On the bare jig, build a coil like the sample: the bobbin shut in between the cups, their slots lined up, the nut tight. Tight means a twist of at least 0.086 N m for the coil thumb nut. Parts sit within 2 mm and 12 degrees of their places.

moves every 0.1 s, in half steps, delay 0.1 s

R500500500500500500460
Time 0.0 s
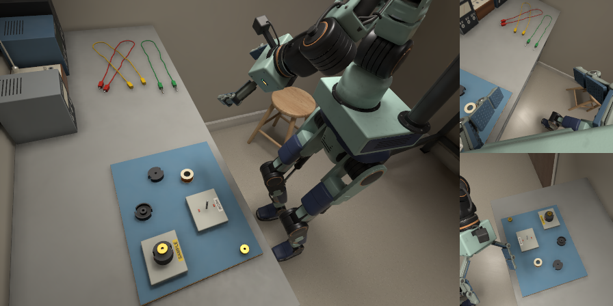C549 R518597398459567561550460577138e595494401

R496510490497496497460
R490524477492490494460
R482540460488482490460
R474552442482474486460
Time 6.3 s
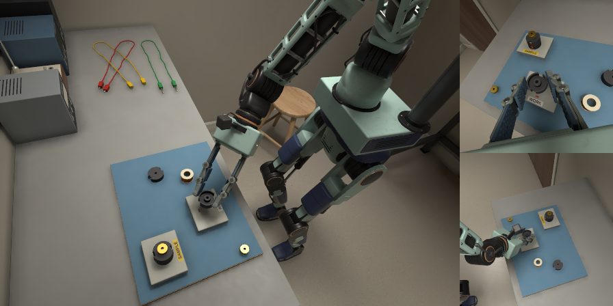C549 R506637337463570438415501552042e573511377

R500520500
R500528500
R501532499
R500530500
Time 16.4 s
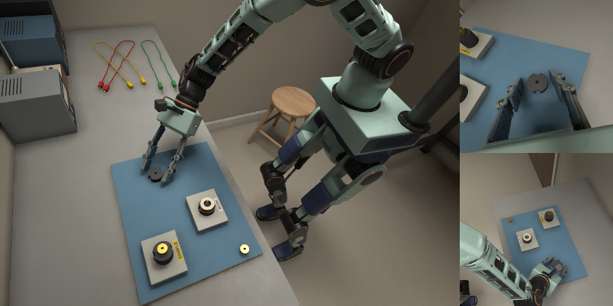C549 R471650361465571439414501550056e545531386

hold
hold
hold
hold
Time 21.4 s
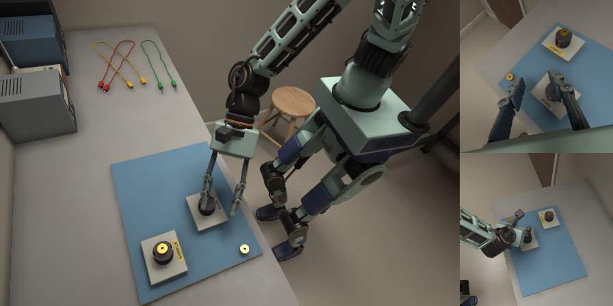C549 R514635328495580440400501509052e570512379

R523508471532428506500e502534446
R526506469538426512500
R530506465539424519500
R531508463539422524500
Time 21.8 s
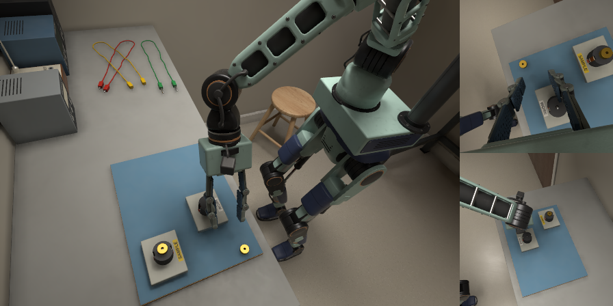C549 R519636322517593467411501455052e573519366

R534508463535422530500
R537508463528418534500e584520435
R534516469517424528500e582520442
R528528474506436516500e545516467
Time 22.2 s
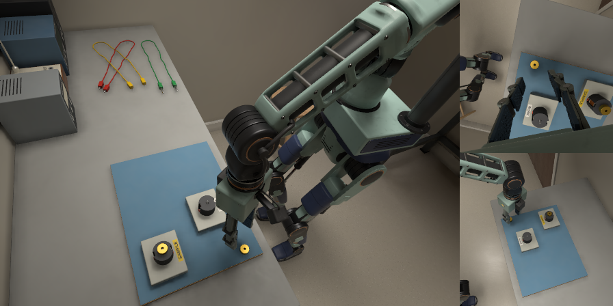C549 R526638314505600498453501412052e588524353

R516538488503456506500e511514485
R506538495
R503530497
R501514499
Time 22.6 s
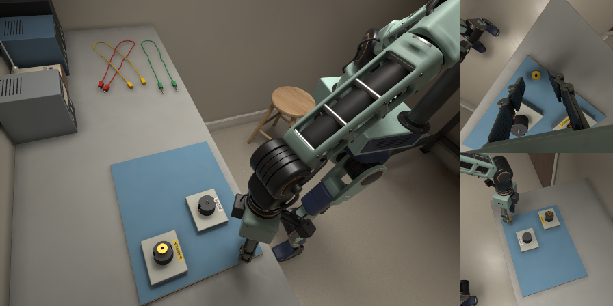C549 R529646312501600501477501403052e589527350

R500502500499500501500
hold
R500500500500500500500
hold
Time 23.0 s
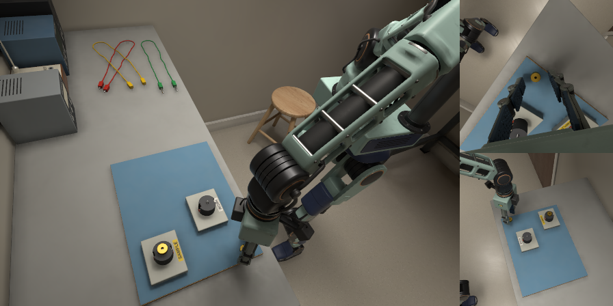C549 R529647312501600501477501403052e589527350

hold
R501508501500500500482
R501518504
R500520503
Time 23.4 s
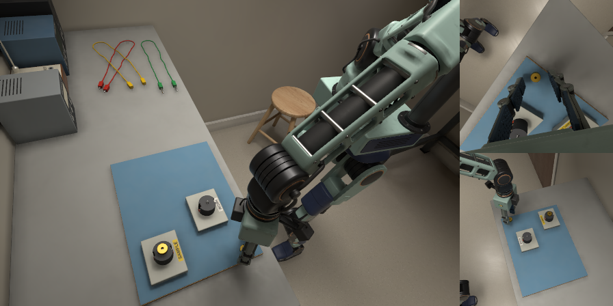C549 R529649312501600501477501403045e589528349

R500514500
R500506500
hold
hold
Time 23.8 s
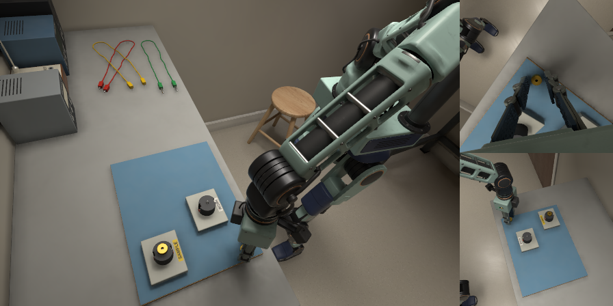C549 R529651312501600501477501403034e588529349

R500500500
hold
hold
R500500500500500500483
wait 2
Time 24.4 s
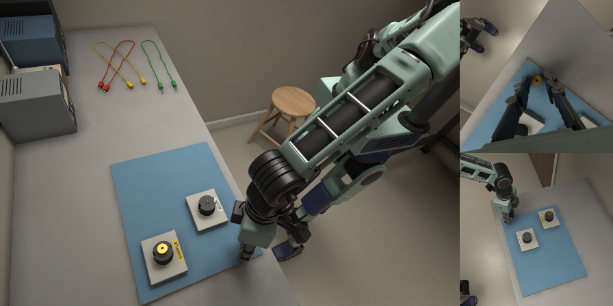C549 R529651312501600501477501403021e588529349

hold
hold
R500500500500500500493
R499486501500498500504
R494464505500496500500
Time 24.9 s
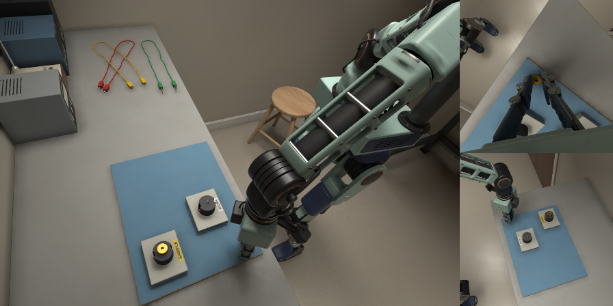C549 R529650312501600501478501403021e589528349

R481448520500488500500
R461446541501476499500
R444454557501466499500
R435468565500462500500
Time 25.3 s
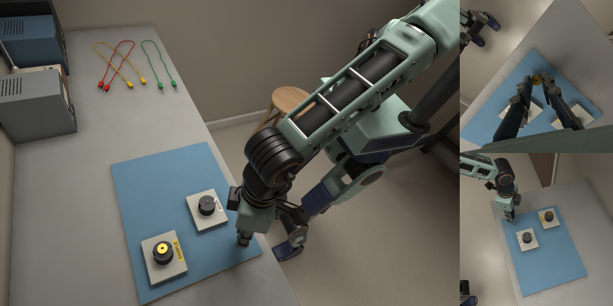C549 R523640319501600501491501400021e585522356

R433480566500460500500
R438486565500462500500
R448490553500468500500
R467500535500478500500
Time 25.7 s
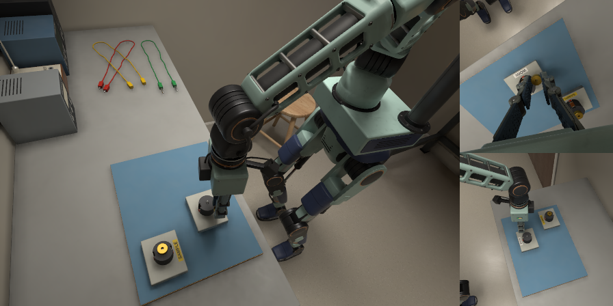C549 R509635333501600501519500402021e575520364

R481506520501488501500
hold
hold
hold
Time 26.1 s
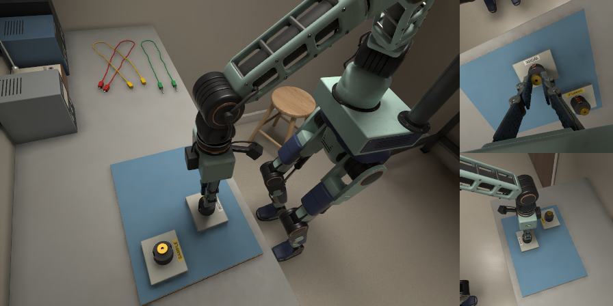C549 R506636336501600501528501404021e572519367

hold
hold
R499504501
R499508501
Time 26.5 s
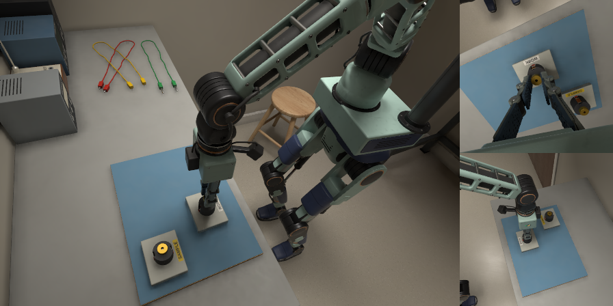C549 R506636337501600501527501404021e572519367

R500510500
R500508500
R500508500
R499508501
